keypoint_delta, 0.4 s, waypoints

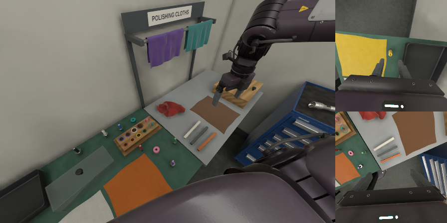R 252 334 364, 0 100 0, 92 0 38, 110. L -688 540 -215, 0 100 0, -70 0 72, 39. Base. Camera 682, 0 75 66, 100 0 0

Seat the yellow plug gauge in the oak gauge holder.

R500500500500500500500500500 L501516498503500497497501504 B500500500
